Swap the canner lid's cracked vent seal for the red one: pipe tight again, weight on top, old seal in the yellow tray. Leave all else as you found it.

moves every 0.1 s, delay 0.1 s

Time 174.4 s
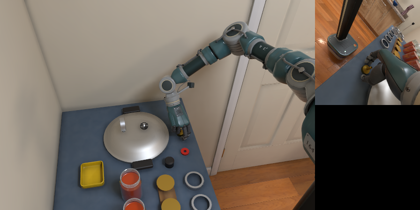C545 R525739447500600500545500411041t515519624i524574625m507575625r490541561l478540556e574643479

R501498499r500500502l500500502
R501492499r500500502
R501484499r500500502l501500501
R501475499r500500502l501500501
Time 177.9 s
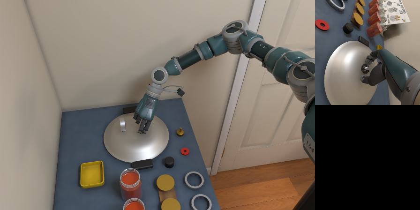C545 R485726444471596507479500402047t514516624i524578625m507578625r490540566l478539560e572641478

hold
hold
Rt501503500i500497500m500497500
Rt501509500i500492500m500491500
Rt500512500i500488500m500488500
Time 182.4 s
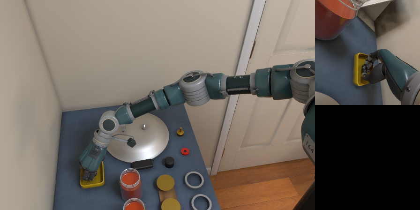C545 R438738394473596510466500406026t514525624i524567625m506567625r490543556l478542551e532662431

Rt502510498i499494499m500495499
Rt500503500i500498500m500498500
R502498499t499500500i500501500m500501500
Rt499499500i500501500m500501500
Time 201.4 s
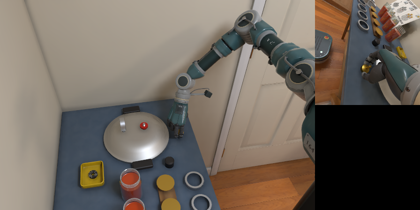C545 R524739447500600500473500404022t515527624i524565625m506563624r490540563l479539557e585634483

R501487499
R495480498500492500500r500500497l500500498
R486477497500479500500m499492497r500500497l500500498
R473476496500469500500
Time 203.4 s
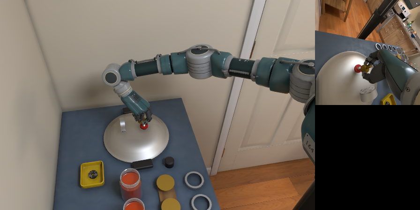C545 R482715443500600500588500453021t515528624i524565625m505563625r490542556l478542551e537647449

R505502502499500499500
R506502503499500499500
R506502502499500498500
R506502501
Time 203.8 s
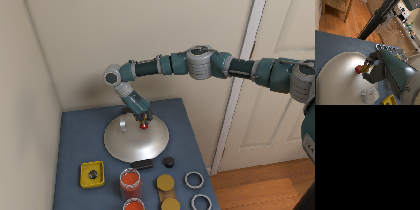C545 R484716444501600499589498454021t515528624i524565625m505563625r490542556l478542551e537648449

R504503500
R503504500
R502504499
R502504499
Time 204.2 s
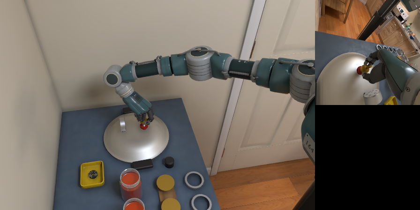C545 R485718445503600498588497454021t515528624i524565625m505563625r490542556l478542551e537649448

R502504498
R502504498
R502504498t501517495r500501500
R502503499
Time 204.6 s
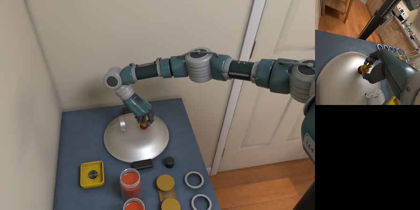C545 R485720444503600498588497453021t515528624i524565625m505563625r490542556l478542551e537650447

R502504499
R502498499
hold
hold
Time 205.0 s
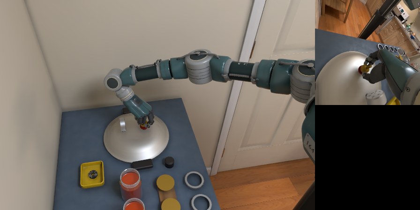C545 R485721444503600498589497454021t515528624i524566625m505564625r490543556l478542551e536651446

hold
hold
hold
R501497500
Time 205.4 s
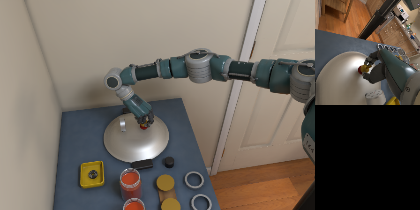C545 R485720444503600498588497454021t515528624i524566625m505564625r490543556l478542551e537650447

R502495499
R502495499
hold
hold
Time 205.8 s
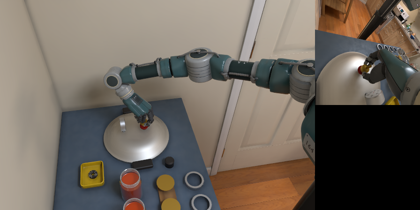C545 R485719445503600498588497453021t515528624i524566625m505564625r490543556l478542551e537650447

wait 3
R503498498
hold
R503499499
hold
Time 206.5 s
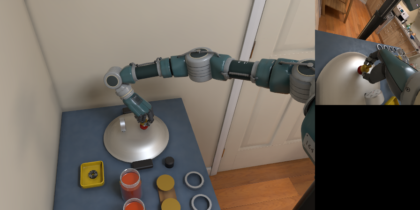C545 R485719444503600498589497454021t515528624i524566625m505564625r490543556l478542551e537650448

hold
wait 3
R502500498i498488496m501492496
R502502498
R502503499
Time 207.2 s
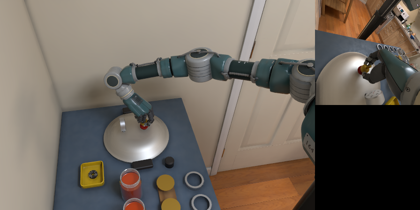C545 R485720444503600498588497453021t515528624i524565625m506563624r490543556l478542551e537650448

R502503499
R502503499
R502498499
hold
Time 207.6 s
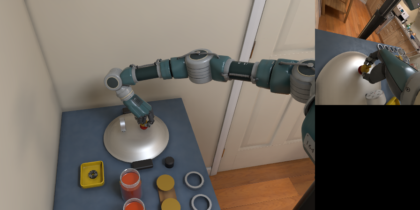C545 R485721444503600498589497454021t515528624i524565625m507564624r490543556l478542551e536651447

hold
hold
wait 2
R502497499
R503495499
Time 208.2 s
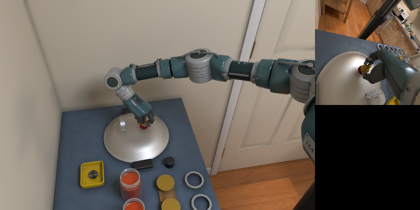C545 R485720444503600498588497453021t515528624i524565625m507563624r490543556l478542551e537650447

R503495499
hold
hold
hold
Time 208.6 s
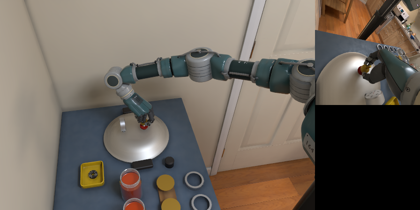C545 R485719445503600498588497453021t515528624i524565625m507563624r490543556l478542551e537650448

R501498498
R501498497502500499500
R502499497503500499500
R502502498
R502503500501500500500
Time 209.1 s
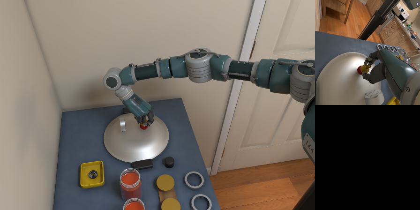C545 R485719444504600501588497453021t515528624i524565625m507563624r490543556l478542551e536650447

R502503499
R502503499
R502504499
R502498499
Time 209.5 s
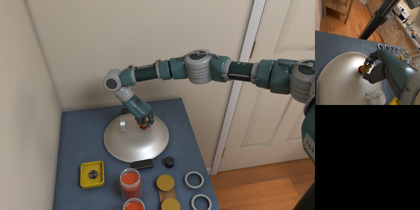C545 R485721444504600501588497453021t515528624i524565625m507564624r490543556l478542551e536651446

Rt503517495m499492497
hold
hold
hold
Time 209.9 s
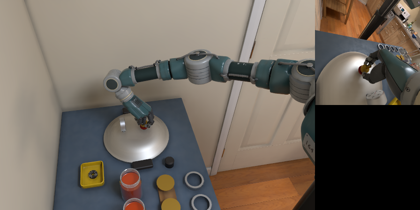C545 R485721444504600501589497454021t515528624i524565625m506563624r490543556l478542551e536651446

hold
hold
R502500499
R502501499
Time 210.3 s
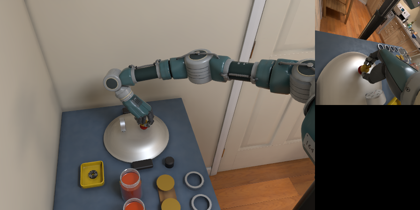C545 R485720444504600501588497453021t516528624i524565625m506563624r490543556l478542551e536651446

hold
R502501499
hold
R501500499
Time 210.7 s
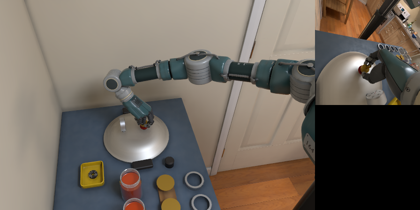C545 R485721444504600501588497453021t516528624i524565625m506563624r490543556l478542551e536651446

R501501499
Rt500517495
hold
hold
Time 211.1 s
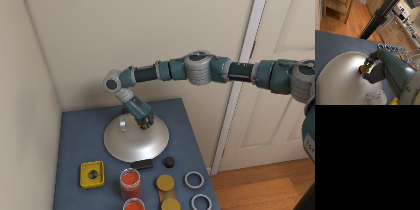C545 R485721444504600501588497453021t516528624i524565625m506563624r490543556l478542551e536651445

R502501500500523500500
R502501500500546501500
R502500501499558501500
R502500500499559501500e543500546
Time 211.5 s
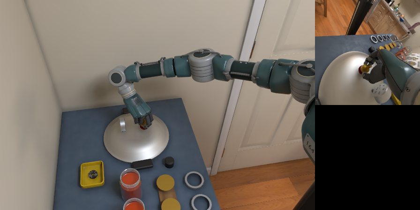C545 R485722444504600500563498422021t515528624i524565625m506563624r490543556l478542551e540652450

R501500500499560500500
R502500500500560500500
R502500500500559500500
R502500499499557501500
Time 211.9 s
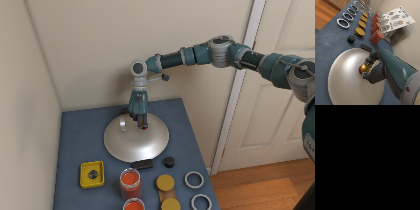C545 R485722445503600499484499401021t514528624i524565625m506563624r490543556l478542551e559650469

R502500499499549501500
R502500499500541501500
R502500499500536500500
R502500499500532500500t503518495m500493498
